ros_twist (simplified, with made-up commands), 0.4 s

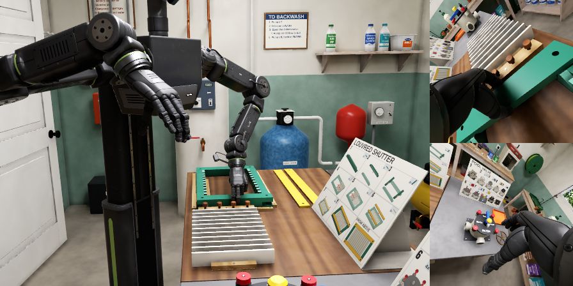R 400 -439 413, 0 0 -100, 100 0 0, 81, tips 13 -10 103, 18 89 104, 3 90 105, -11 90 102, -24 88 86. L 220 190 40, -8 10 -99, -55 83 13, 39, tips 12 -13 104, 20 -65 105, 5 -65 105, -8 -35 47, -18 -35 43. Base. Camera 820 -969 539, -49 84 -21, 86 50 -2

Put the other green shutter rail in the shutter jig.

right_twist: {linear: {x: 0.000, y: 0.000, z: 0.000}, angular: {x: 0.00, y: 0.00, z: 0.00}}
right_gripper: {position: 0.081}
right_thumb: {thumb_x: 0.000, thumb_y: 0.000, thumb_z: 0.000}
right_index: {index_x: 0.000, index_y: 0.000, index_z: 0.000}
right_middle: {middle_x: 0.000, middle_y: 0.000, middle_z: 0.000}
right_ring: {ring_x: 0.000, ring_y: 0.000, ring_z: 0.000}
right_little: {little_x: 0.000, little_y: 0.000, little_z: 0.000}
left_twist: {linear: {x: -0.001, y: -0.002, z: -0.025}, angular: {x: 0.00, y: 0.00, z: 0.00}}
left_gripper: {position: 0.024}
left_thumb: {thumb_x: 0.000, thumb_y: 0.000, thumb_z: 0.000}
left_index: {index_x: 0.000, index_y: 0.000, index_z: 0.000}
left_middle: {middle_x: 0.000, middle_y: 0.000, middle_z: 0.000}
left_ring: {ring_x: 0.000, ring_y: 0.000, ring_z: 0.000}
left_little: {little_x: 0.000, little_y: 0.000, little_z: 0.000}
cmd_vel: {linear: {x: 0.000, y: 0.000}, angular: {z: 0.000}}
